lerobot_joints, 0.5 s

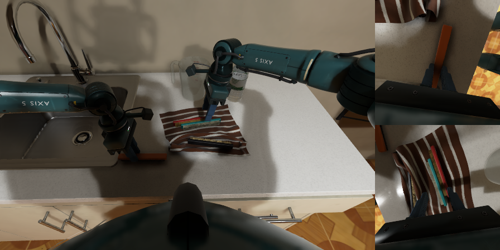R joints 87 18 -98 65 -78 76 -50, 551 -66 978, -8 19 -98, 99 8 -6, 48. L joints 93 46 -114 109 -87 62 -30, 405 162 939, -7 -17 -98, -100 0 7, 19. Torso joints 476. Base. Head 0 48. Camera 108 0 1402, 67 0 -74, 0 -100 0
{"right_j1.pos": 86.6, "right_j2.pos": 18.3, "right_j3.pos": -97.8, "right_j4.pos": 65.0, "right_j5.pos": -78.1, "right_j6.pos": 75.9, "right_j7.pos": -49.9, "right_grip.pos": 44, "left_j1.pos": 92.8, "left_j2.pos": 45.8, "left_j3.pos": -113.7, "left_j4.pos": 109.2, "left_j5.pos": -86.5, "left_j6.pos": 62.2, "left_j7.pos": -29.6, "left_grip.pos": 17, "t1.pos": 475.7, "forward.pos": 0.0, "left.pos": 0.0, "turn_left.pos": 0.0, "pan.pos": 0.1, "tilt.pos": 48.0}

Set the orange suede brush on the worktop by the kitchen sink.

{"right_j1.pos": 86.7, "right_j2.pos": 14.1, "right_j3.pos": -99.1, "right_j4.pos": 62.5, "right_j5.pos": -81.4, "right_j6.pos": 74.9, "right_j7.pos": -55.3, "right_grip.pos": 45, "left_j1.pos": 92.5, "left_j2.pos": 45.7, "left_j3.pos": -113.8, "left_j4.pos": 108.9, "left_j5.pos": -86.8, "left_j6.pos": 61.9, "left_j7.pos": -29.6, "left_grip.pos": 12, "t1.pos": 475.7, "forward.pos": 0.2, "left.pos": 0.2, "turn_left.pos": 0.0, "pan.pos": 0.1, "tilt.pos": 47.9}
